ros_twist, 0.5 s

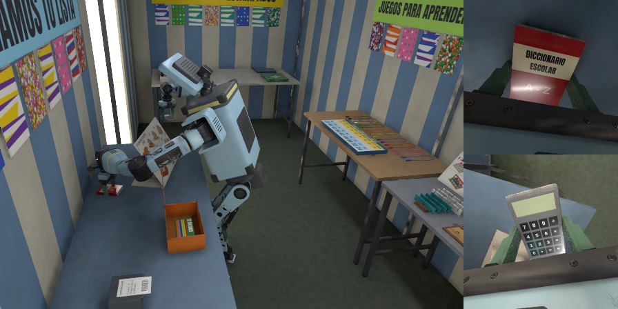R 478 -373 197, -1 0 -100, -62 -78 1, 65. L 562 315 15, -1 0 -100, 10 -100 -1, 82. Base. Camera -361 1680 1041, 16 -87 -46, -98 -20 4

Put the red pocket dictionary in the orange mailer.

right_twist: {linear: {x: -0.058, y: 0.044, z: 0.012}, angular: {x: 0.00, y: 0.00, z: 0.24}}
right_gripper: {position: 0.056}
left_twist: {linear: {x: 0.001, y: 0.001, z: 0.092}, angular: {x: 0.00, y: 0.00, z: 0.00}}
left_gripper: {position: 0.072}
cmd_vel: {linear: {x: 0.000, y: 0.000}, angular: {z: 0.000}}
